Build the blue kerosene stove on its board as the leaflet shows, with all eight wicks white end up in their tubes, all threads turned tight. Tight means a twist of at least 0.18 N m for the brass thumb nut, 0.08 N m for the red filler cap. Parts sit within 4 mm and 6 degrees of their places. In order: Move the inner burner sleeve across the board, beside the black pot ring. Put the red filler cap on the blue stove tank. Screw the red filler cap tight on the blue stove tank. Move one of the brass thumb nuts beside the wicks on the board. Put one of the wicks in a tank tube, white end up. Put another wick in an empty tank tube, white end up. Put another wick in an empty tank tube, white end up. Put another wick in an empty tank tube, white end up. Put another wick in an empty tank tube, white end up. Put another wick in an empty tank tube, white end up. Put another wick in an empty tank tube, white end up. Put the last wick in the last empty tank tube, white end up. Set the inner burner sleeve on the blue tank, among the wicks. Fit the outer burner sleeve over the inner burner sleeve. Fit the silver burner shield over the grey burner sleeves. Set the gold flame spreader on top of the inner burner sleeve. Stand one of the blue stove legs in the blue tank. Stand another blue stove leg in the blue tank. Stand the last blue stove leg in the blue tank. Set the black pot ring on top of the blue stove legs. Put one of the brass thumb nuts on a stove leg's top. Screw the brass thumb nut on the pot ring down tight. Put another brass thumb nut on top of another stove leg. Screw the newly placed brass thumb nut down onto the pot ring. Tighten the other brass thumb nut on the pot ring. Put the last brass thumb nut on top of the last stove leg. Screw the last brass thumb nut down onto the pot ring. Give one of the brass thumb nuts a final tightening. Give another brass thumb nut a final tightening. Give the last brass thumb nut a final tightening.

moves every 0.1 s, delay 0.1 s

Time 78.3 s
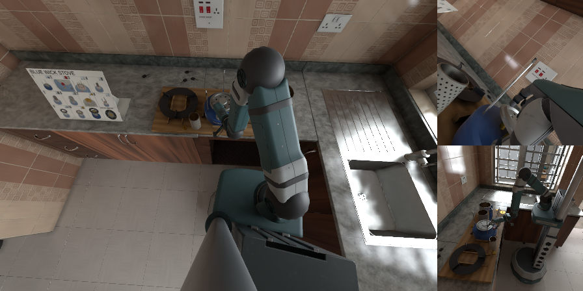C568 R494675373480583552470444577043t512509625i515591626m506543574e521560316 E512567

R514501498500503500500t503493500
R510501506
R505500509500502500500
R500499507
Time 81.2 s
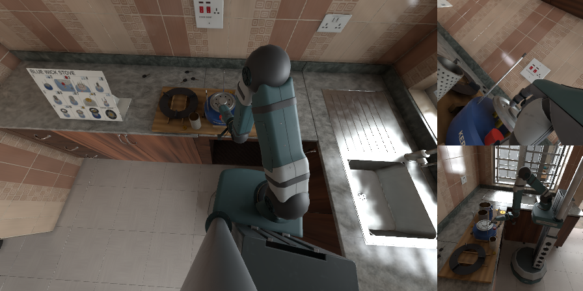C568 R502676372483583554474444578050t515502624i515591626m506543574e524560317 E512567

R502500513500501500500
R493500502500499500500
R491499495500498500500
R490500493500497500500
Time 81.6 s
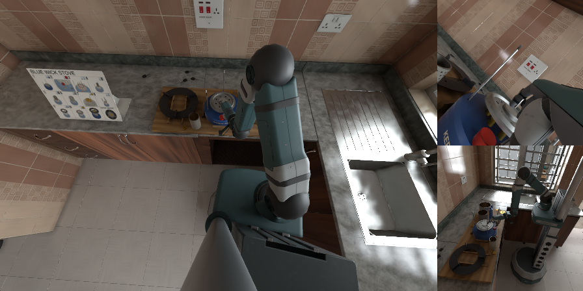C568 R503675376483583554475444579052t510500624i515591626m506543574e525560318 E512567

R489500494500497500500t506503501
R487500497t509504501
R487500500500498501500
R488500505501498501500t509507501
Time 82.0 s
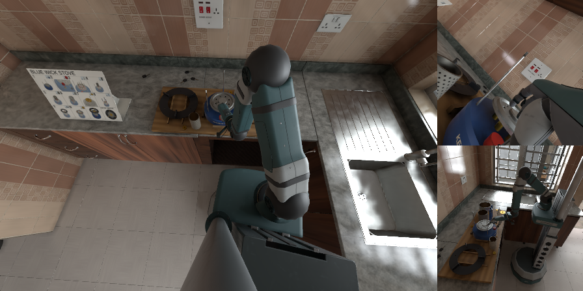C568 R498676374481583553472444578055t515497624i515591626m506543574e523560317 E512567

R490500508t505508501
R492500510500499500500t502508501
R494500510t499506501
R492499502500498500500t497504500
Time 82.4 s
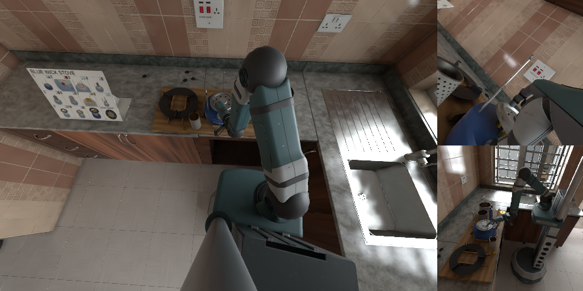C568 R495676377481583553471444578048t521504625i515591626m506543574e522561317 E512567

R492500492t496499500
R505499482t496496499
R519500477500502500500
R517500487
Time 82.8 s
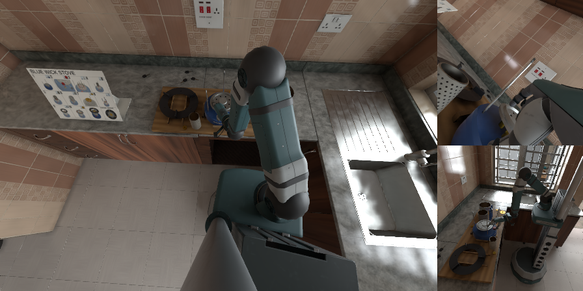C568 R496675373480583553470444577048t516504625i515591626m506543574e521560316 E512567

R507500502500502500500
R500500510
R500500511500501500500
R499500507
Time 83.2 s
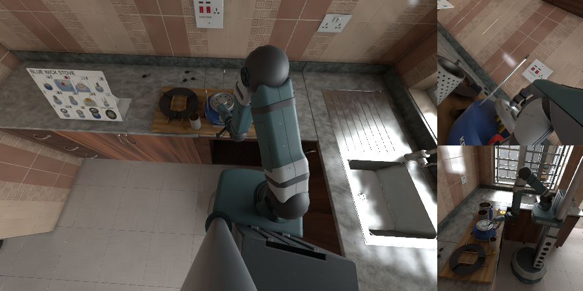C568 R498676373481583553472444578051t516501624i515591626m506543574e523560316 E512567

R497500506
R494500506501499500500t497503501
R494500506t497505501
R495501507
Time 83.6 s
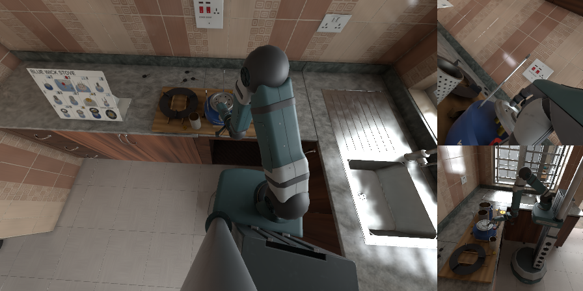C568 R497675375481583553472444578057t517495624i515591626m506543574e522560317 E512567

R496501507t497510501
R496500508t496511501
R495500508t495513501
R490500503501498500500t494515501
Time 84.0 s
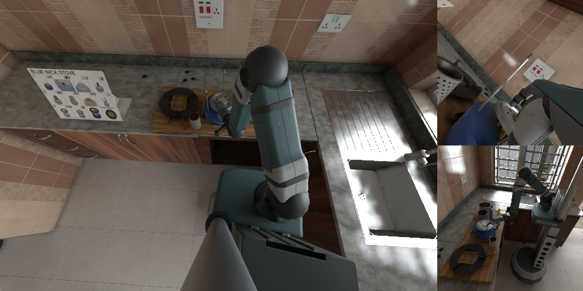C568 R496676377481583552472444578058t519494624i515591626m506543574e522560317 E512567

R487500497501497500500t493516501
R494500487t494511500
R505500481t500499500
R512499487501501500500t503494500
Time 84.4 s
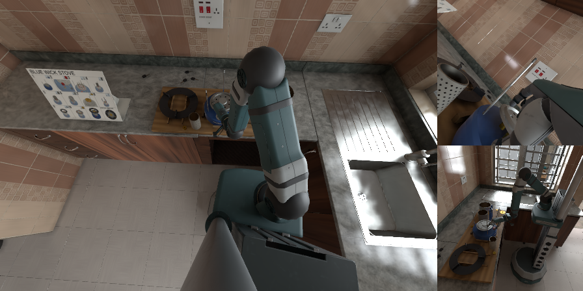C568 R494675372479583552470444577043t512510625i515591626m506543574e521560316 E512567

R514500498500503500500t503492500
R511501507500503500500
R505500509
R500500507
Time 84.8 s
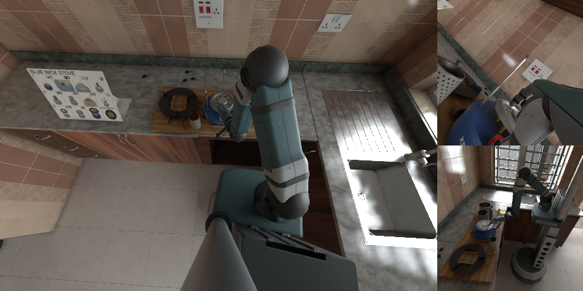C568 R498676373481583553472444578051t517501624i515591626m506543574e522560317 E512567

R496500506
R495501506500499500500
R495501506t497505500
R495500507t497507501
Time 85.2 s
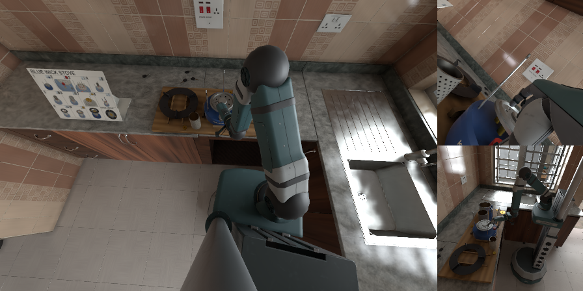C568 R497676375481583552472444578056t517496624i515591626m506543574e522560317 E512567

R495500507t497509501
R496500508t496510501
R495500508t496513501
R490499504502498500500t494514501
